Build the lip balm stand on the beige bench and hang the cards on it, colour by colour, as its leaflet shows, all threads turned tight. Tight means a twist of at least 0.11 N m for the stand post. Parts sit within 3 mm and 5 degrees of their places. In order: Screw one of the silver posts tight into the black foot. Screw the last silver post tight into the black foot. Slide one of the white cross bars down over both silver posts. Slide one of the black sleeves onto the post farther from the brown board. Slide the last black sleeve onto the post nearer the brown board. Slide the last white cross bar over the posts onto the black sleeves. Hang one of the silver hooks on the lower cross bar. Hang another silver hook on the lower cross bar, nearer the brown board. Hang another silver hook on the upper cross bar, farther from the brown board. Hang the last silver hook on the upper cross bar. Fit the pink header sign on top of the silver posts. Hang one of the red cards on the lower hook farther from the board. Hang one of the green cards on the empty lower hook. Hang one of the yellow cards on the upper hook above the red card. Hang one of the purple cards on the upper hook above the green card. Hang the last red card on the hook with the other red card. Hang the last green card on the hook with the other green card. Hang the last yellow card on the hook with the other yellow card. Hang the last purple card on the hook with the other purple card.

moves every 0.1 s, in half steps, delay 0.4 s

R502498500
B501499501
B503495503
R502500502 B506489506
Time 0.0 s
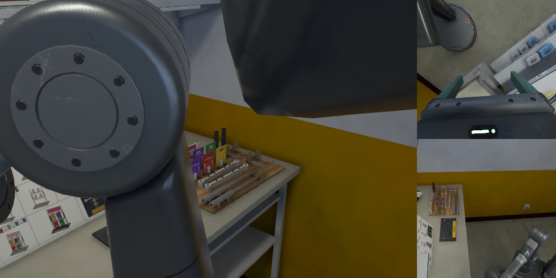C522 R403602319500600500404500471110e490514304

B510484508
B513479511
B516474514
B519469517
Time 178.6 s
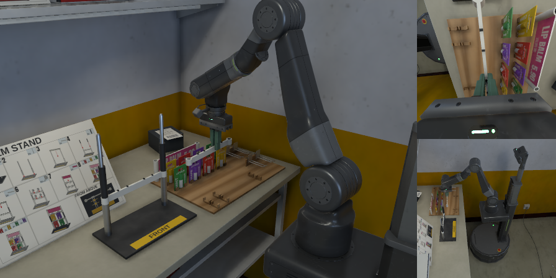C522 R511638563501600501423500564005e549523503

R456428433
R454428432
R452430432
R448430434498502500500
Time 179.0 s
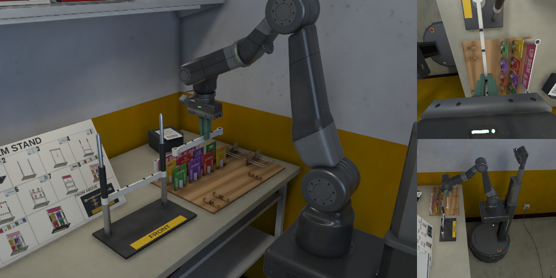C522 R502623548501600502423500564005e554518489

R444434436
R440438438
R434442440
R428450444500502500500
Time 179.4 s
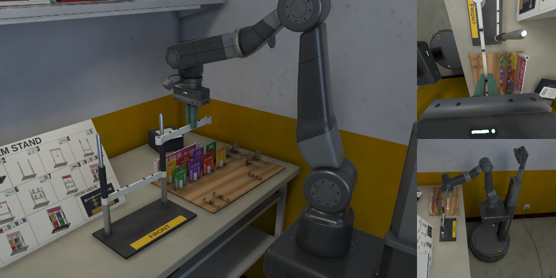C522 R491607533501600502424500564005e559515480

R418462451500502502500
R415476461498502502500
R427490476
R444500488498500502500
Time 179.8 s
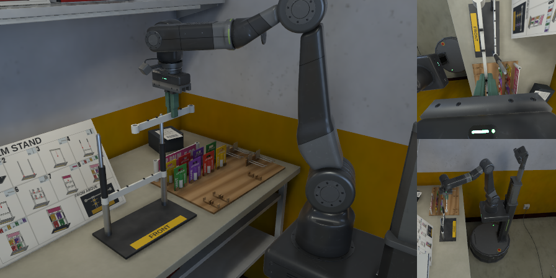C522 R477594519502600501424500565005e557515476

R468504497
R488502500
R498500500500500502500
hold
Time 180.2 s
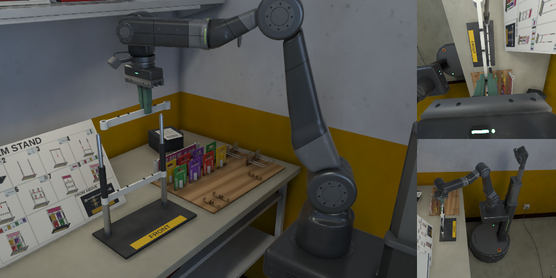C522 R460590512501600501425501566005e545519476

hold
hold
hold
R504498500
R506498502
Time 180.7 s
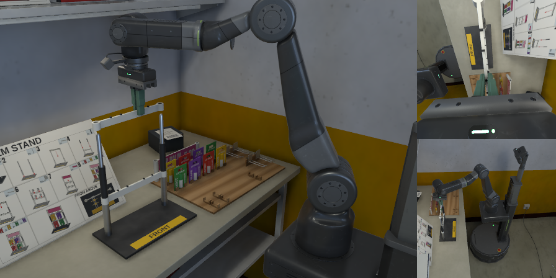C522 R456590512500600500425500566005e541520477

hold
hold
hold
hold
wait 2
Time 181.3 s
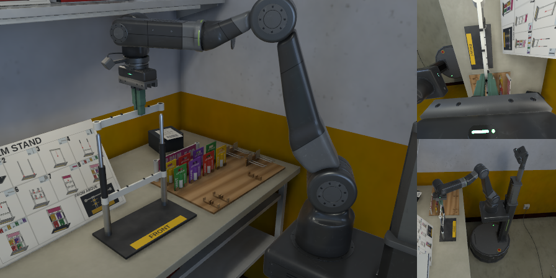C522 R457590512500600500425500566005e542520477

R504506500
R504516500
R504524500
R504528500
R502532500
R502540500
R502556500
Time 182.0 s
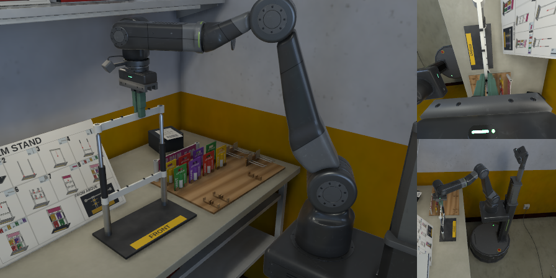C522 R457593512500600500425500566005e541520477

R502570500
R502566500
R502552500
R504534500
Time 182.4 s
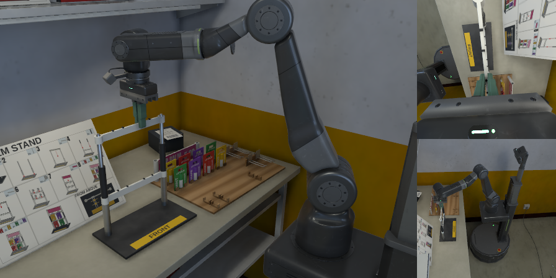C522 R457602512500600500425500566005e540521477

R504522500
R502510500
R502502500
hold
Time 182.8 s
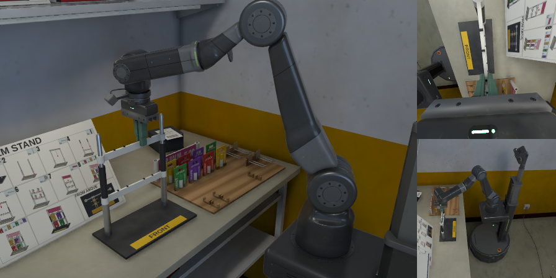C522 R457615512500600500425500566005e536523478

hold
R502500500498500500519
hold
R502500500500500500500
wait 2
